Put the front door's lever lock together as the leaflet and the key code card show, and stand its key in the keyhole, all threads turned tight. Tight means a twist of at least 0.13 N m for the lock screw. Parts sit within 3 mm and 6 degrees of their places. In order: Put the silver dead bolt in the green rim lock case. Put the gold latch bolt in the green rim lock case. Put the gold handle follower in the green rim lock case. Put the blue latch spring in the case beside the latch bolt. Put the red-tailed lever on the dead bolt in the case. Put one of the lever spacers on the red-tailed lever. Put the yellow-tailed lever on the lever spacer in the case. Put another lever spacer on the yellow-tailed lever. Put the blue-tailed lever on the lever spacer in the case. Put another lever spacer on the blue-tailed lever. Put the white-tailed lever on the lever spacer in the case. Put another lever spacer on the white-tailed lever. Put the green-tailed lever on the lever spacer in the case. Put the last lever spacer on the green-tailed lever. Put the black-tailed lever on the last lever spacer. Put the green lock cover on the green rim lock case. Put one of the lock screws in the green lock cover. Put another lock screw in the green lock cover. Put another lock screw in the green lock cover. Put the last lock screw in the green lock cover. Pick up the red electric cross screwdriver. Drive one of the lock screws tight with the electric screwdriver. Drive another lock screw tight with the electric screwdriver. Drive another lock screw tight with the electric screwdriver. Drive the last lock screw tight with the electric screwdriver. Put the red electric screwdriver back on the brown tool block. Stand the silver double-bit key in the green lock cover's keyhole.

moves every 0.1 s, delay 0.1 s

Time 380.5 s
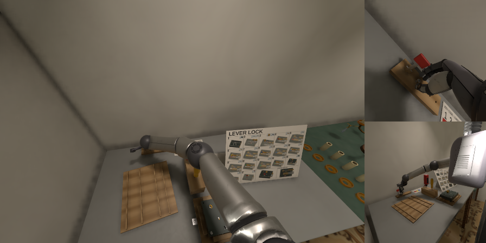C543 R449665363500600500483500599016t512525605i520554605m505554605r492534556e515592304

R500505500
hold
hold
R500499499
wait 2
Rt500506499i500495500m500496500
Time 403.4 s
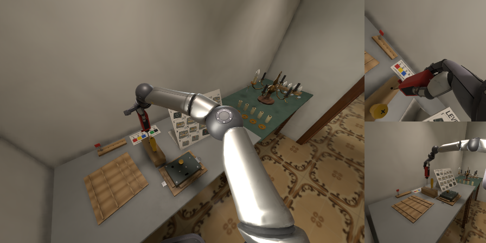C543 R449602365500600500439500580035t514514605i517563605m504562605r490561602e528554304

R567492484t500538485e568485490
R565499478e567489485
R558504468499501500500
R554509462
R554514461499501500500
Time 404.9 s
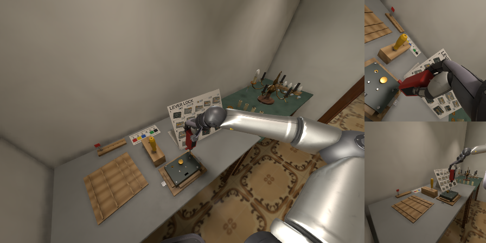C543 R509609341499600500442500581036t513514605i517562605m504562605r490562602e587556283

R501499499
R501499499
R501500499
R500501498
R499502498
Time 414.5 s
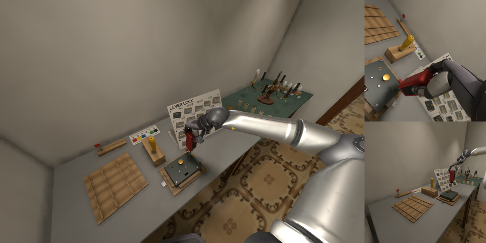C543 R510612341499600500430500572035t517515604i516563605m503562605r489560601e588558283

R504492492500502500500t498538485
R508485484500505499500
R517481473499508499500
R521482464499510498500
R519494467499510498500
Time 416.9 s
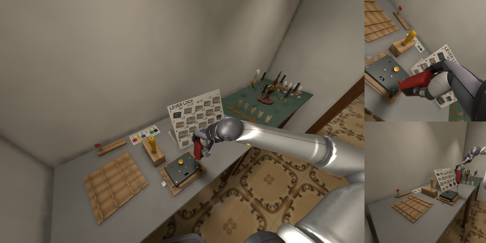C543 R518610327502600499442502581036t512514604i516563605m503562605r489562602e597562273

R499501499
R499501499
R499501499
hold
hold
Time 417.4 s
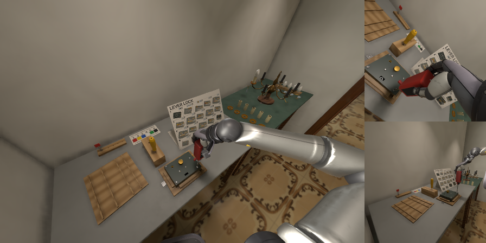C543 R518611327502600499442502581036t512514604i516563605m503562605r489562602e597562273

hold
R499501499
R499503500
R499504499
hold
R500504499
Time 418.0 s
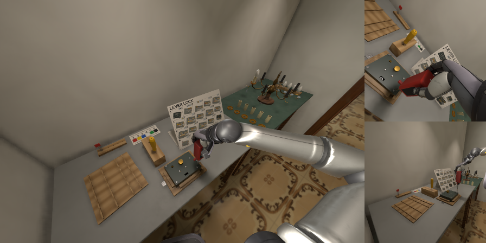C543 R518612327502600500442501581036t512514604i516563605m503562605r489562602e597563273

R500504500t502538486i501479494r501495499
hold
R500505500
hold
R500504500499501500500t505538486r500495499
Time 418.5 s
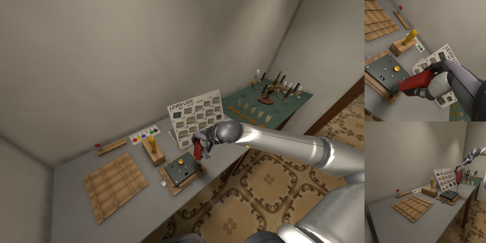C543 R518612327502600500442501581036t509514604i518562605m504563605r490563602e597563273

hold
R500505500
Rt507538486
hold
hold
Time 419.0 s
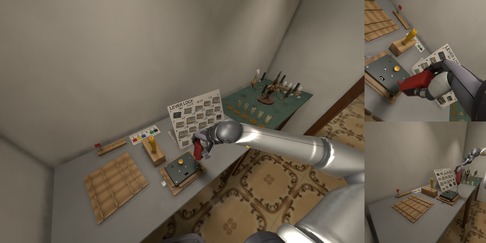C543 R518612328502600500442501582036t510514604i518562605m504563605r490564602e597563273

hold
hold
hold
Rt507538485r500495500
hold
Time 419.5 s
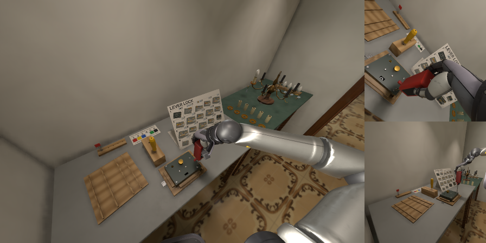C543 R518612327502600500442501582036t511514604i518562605m504563605r490563601e597563273

R499505500
R498505501499501499500
hold
hold
hold
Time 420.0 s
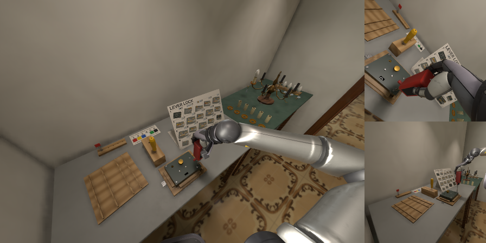C543 R517613328502600500443502582036t513514604i518562605m504563605r490563602e596562274

hold
hold
R500505499
hold
hold
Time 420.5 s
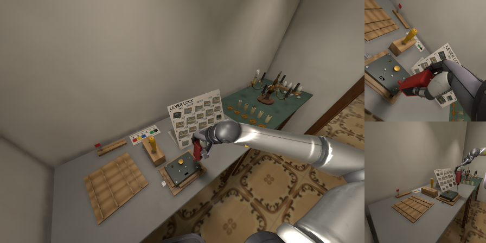C543 R517613328502600500443502582036t513514604i518562605m504563605r490563602e596562274

hold
hold
hold
R499503500
hold
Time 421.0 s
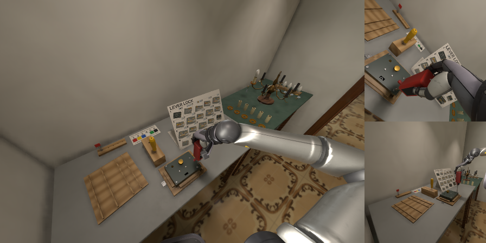C543 R518613328502600500443502582036t513514604i518562605m504563605r490563602e596562274

hold
hold
R500502500499501500500
hold
hold
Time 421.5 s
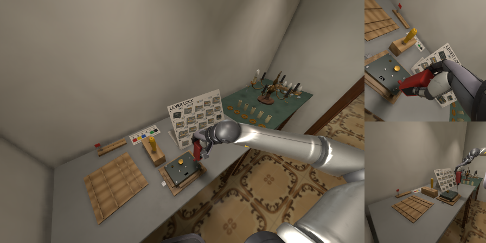C543 R517613328502600499443502582036t513514604i518563605m504563605r490562602e596562274

hold
hold
hold
hold
hold
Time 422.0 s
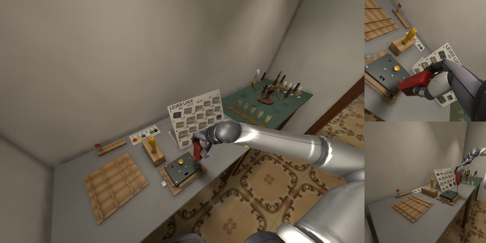C543 R518613328502600499443502582036t513514604i518563605m504563605r490562602e596562274

hold
R499503499
R499502499500501500500
hold
R500502499
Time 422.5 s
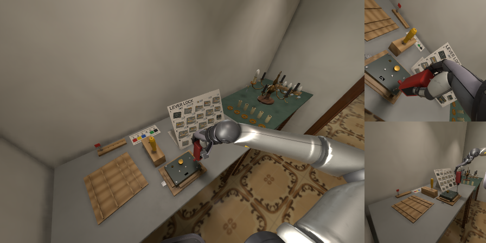C543 R517613328502600499443502582036t513514604i518563605m504563605r490562602e596562274

hold
hold
hold
hold
hold
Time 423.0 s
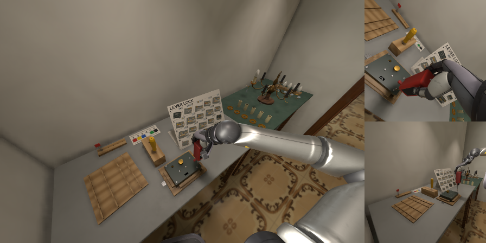C543 R518613327502600499443502582036t512514604i518562605m504563605r490563602e596562274

hold
hold
R499499500500500500500
hold
hold
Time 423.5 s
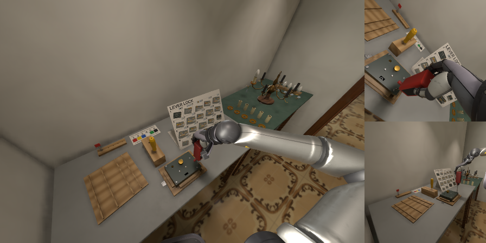C543 R518613327502600499443502582036t510514604i518562605m504563605r490564602e596562274

hold
hold
Rt508538486i498478494r500494499
R499499499500500500500
R499499499500498500500
R500498499500496500500
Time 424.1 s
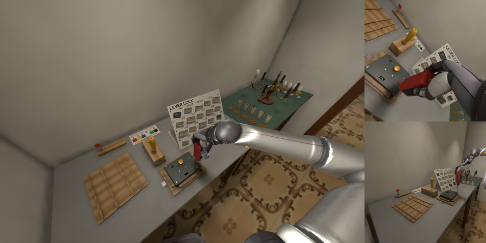C543 R518613327502600499442502582036t511514604i517562605m504563605r490564602e596562273

R500498499500495500500
R500497499500496500500
R499497499500497500500
R498496499500497499500
R498496500500497499500
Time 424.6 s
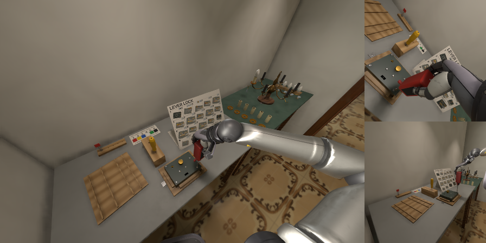C543 R518613327502600499437502578036t513514604i516563605m503563605r489562602e597563272

R499495500500497500500
R499495500500497500500
R499494498501497500500
Ri501477493r501495499
hold
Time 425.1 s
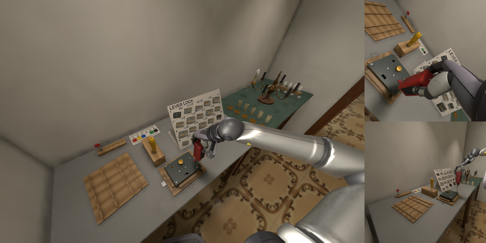C543 R518613327502600499433502574035t515515604i516563606m503563605r489562602e597563272

hold
Rt500537485
R499500499
R496498497
R488493491499497500500
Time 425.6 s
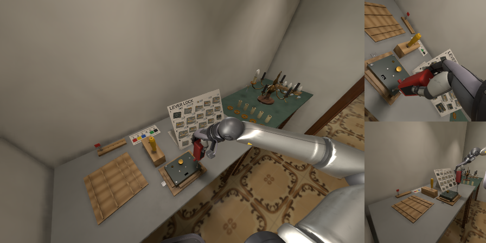C543 R518612327502600500433501574035t516515604i517563606m503562605r490561602e597563272

R476487481500492500500
R462485470500484500500t499538485
R452486464499479500500
R447488460499476500500
R449493461499477500500
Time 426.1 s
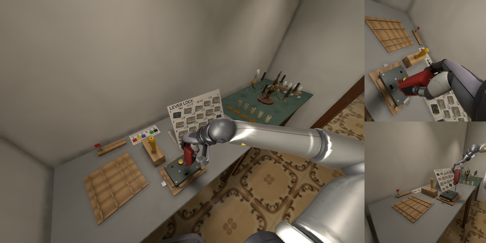C543 R504607317502600500420502560035t515515604i517563606m503562605r490561602e593557276

R461503469499482501500t499537486
R474511479499488501500
R486510489
hold
R498500498
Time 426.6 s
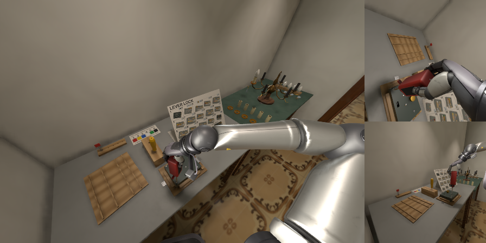C543 R491609307502600499409502542035t513514604i518563606m503562605r490562602e584551284

hold
hold
hold
R498499501
R497499502
R497499503
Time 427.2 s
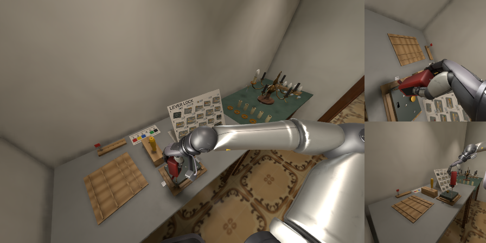C543 R491609306501600499409502542036t513514604i518563606m503562605r490562602e584551284

R498499502
R499500501
R499501500
R499502499
R499502499
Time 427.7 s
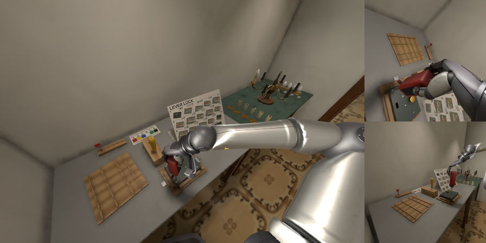C543 R490610308501600499409502541036t513514604i518563606m503562605r490562602e583551285

R499502499
R499502499
R499502499
R499502499
hold
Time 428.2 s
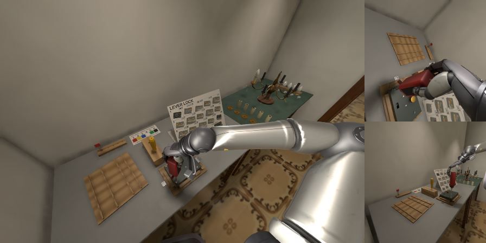C543 R490611308501600499409502542036t513514604i518563606m503562605r490562602e583552285

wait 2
R499500499
R499502499
R499503499
R499504500
R499504500
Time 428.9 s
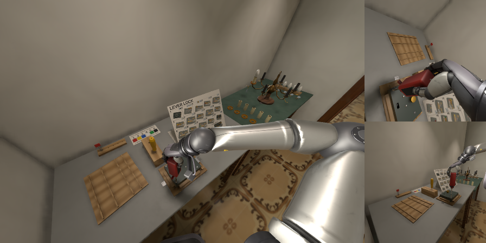C543 R490612308501600499409502542035t513514604i518563605m503562605r490562602e583552286

hold
R500504500
hold
hold
R499504500
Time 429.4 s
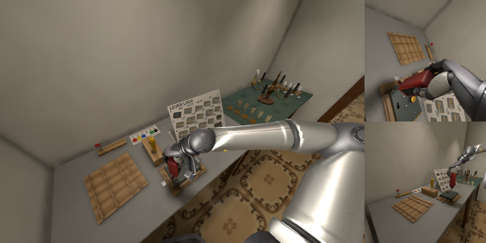C543 R490612308501600499409502541036t511514604i518562605m504563605r490563602e583552286

hold
hold
Rt505538486
R499504500
hold
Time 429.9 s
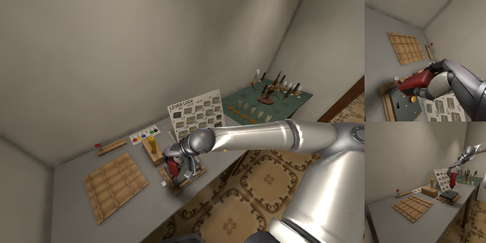C543 R490612308501600499409501541036t511514604i518562605m504563605r490563602e583552286

hold
R500504499500501500500
hold
R500505499
hold
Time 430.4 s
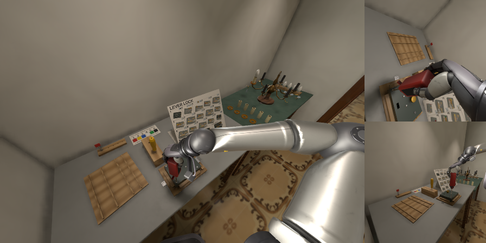C543 R490612308501600500409501542036t511514604i518562605m504563605r490563602e583552286

R499504500
Rt506538486
hold
hold
hold
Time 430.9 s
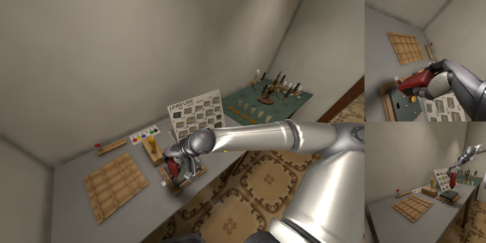C543 R490612308501600500409501542036t513514604i518562605m504562605r490562602e583552286

R500504500
hold
hold
R499504500
R497505499500501499500
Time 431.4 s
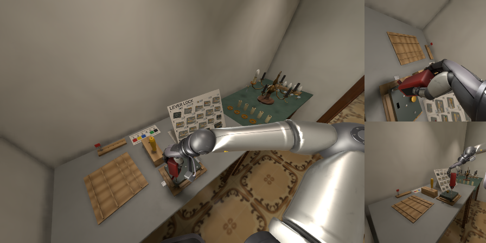C543 R490613308501600500409501542036t513514604i518562605m504562605r490562602e583552286

hold
hold
hold
R500504500
hold
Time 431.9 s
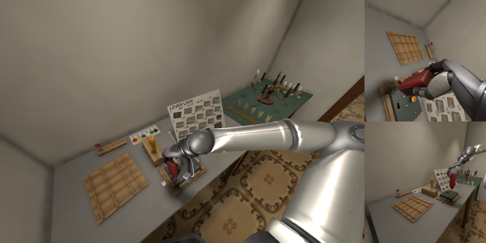C543 R490613308502600500410502543036t513514604i518562605m504562605r490562602e582551287

hold
hold
hold
R500502500
hold
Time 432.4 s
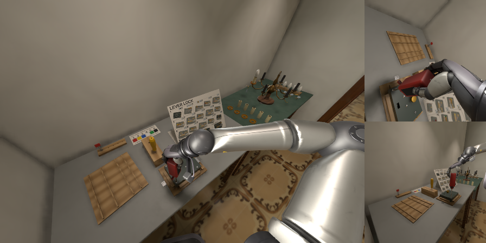C543 R490613308502600500410502543036t513514604i518562605m504562605r490562602e582552286

R499502500
hold
hold
hold
hold
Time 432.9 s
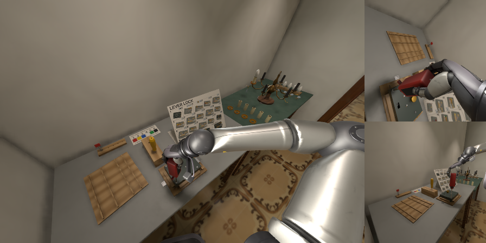C543 R490613308502600500410502543036t513514604i518562605m504562605r490562602e582551286

hold
hold
hold
hold
R499502500500501500500
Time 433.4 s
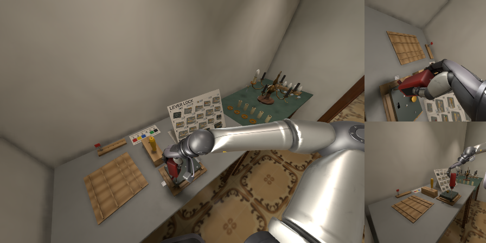C543 R490613308502600500410502543036t513514604i518562605m504562605r490562602e582551286

hold
hold
hold
hold
hold
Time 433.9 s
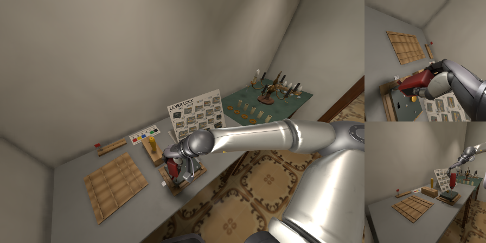C543 R490613308502600500410502543036t512514604i518562605m504562605r490563602e582551286

hold
R499499500500500500500t510539486i498480494r499494499
hold
Rt516540485i499482494
hold
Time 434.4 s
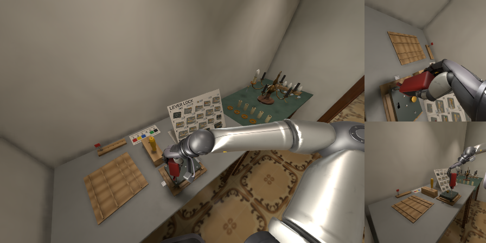C543 R490613307502600500409502542035t504513604i517559605m504562605r490565602e582552286

Rt519541485i499483495m500489497
hold
R499499500500499500500t520541484
R499499500500493500500
R499499499500488500500t512540484i500480493r500494499
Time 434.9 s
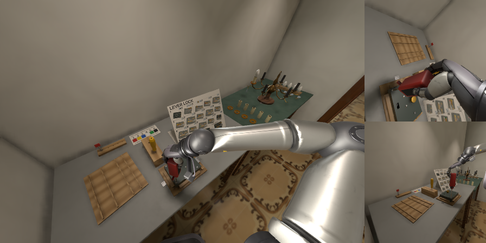C543 R490613307502600499408502540036t514514604i516562605m504562605r489563602e582552286

R499499499500487500500t507538485i500478493m500488496r500495499
R497499497500488500500e504528508
R498499496501490500500t502537486i500476493r501496499e508551511
R501499498e508563510
Rt498537486e505546505
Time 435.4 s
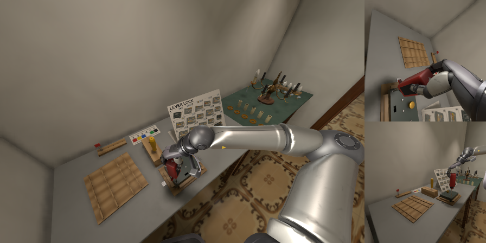C543 R490613307502600500403502523034t521515604i515563605m504561605r489559602e584561289

R502499501
Rt496536486
hold
Rt495536486
hold
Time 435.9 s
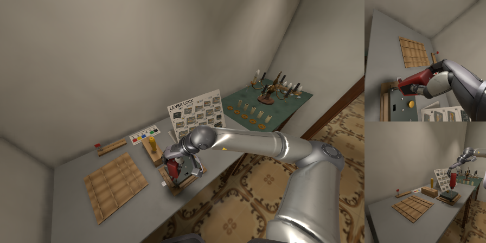C543 R490613307502600501402501522034t520515604i515563605m504561605r489559602e586572290

Rt494537486
R499498499
hold
R499497499
R499496499t497537486i502476493
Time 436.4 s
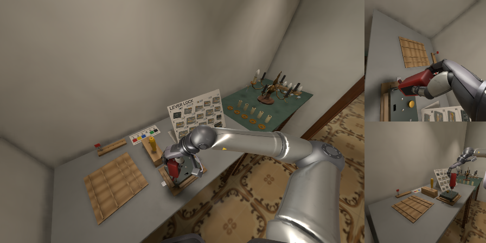C543 R491613307502600500402502522035t516515605i515563605m504562605r489561602e586572290

R499495499
R498494499
hold
hold
hold
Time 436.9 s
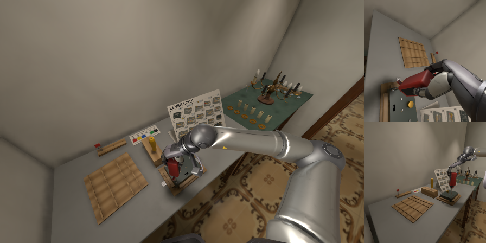C543 R490612307502600500402501522036t511514605i518562605m504562605r489563602e585572290

R493492509500507500500t502538486i499478493
R486486519500516500500e485493512
R479484529500526500500e477491518
R474487532501533500500
R472489535501538500500
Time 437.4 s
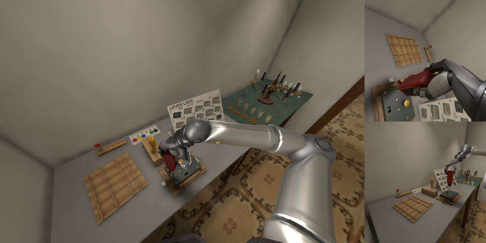C543 R486608314502600500409502541036t511514605i517562605m504562605r489563602e581570293

R474492533502538501500
R478500530501533501500t503538486
R484509522501525501500
R489510512501515500500
R495506504501507500500
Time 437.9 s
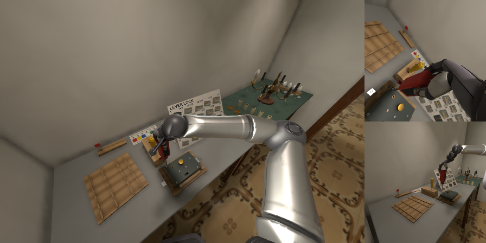C543 R477607326501600500437501577036t511514605i517562605m504562605r489563602e567565301

hold
Rt504538486
hold
hold
R499499500
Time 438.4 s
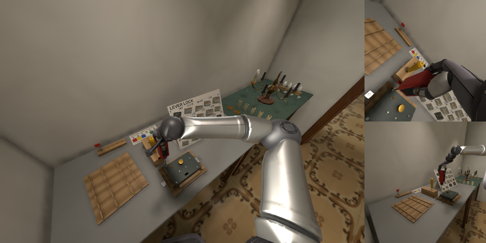C543 R476609328501600500442500581036t512514605i517562605m504562605r489562602e565565302

R500500500
R500501500
R500502499
R499502499
R499502499
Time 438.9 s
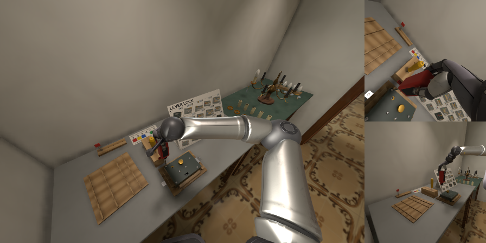C543 R476610328501600500442500581036t512514605i517562605m504562605r489562602e565565302

R499502499
hold
R499501498
R499501499e500505501
Rt504538486
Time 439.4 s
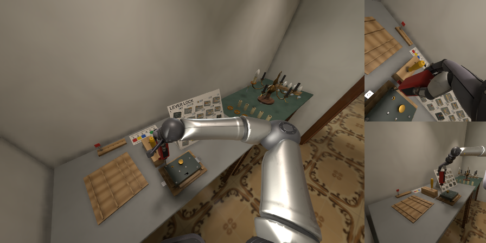C543 R476611328501600500442500581036t512514605i517562605m504562605r489562602e565566302

hold
hold
hold
R499501498
R499502498
R499504499
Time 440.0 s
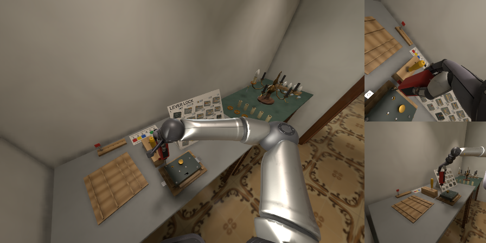C543 R476612328501600500442500581036t513514605i517562605m504562605r489562602e565567303

R499505499
Rt503538485m499489497r501495499
hold
R500505500
hold
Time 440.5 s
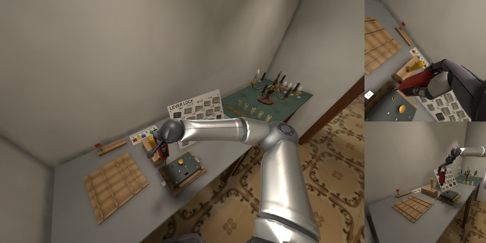C543 R476612328501600501441500581036t513514605i517562605m503562605r490562602e565567303

R500506500
hold
hold
R499505500499501499500
hold
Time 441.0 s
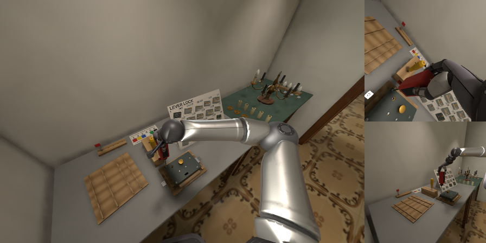C543 R476612329501600501441500581036t513514604i517562605m503562605r490562602e565568303

hold
hold
R500506500
hold
hold
